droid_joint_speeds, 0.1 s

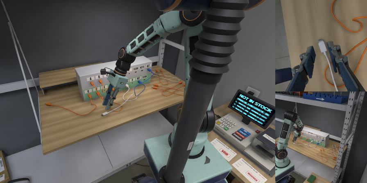R joints 16 19 45 120 18 42 -90, 365 276 72, -10 43 -90, 97 23 0, 30. Torso joints 325. Camera -280 349 583, 78 -29 -56, -33 -94 4

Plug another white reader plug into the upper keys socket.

[0.01, -0.06, 0.01, -0.02, 0.03, 0.06, 0.01, 0.78, 0.000]
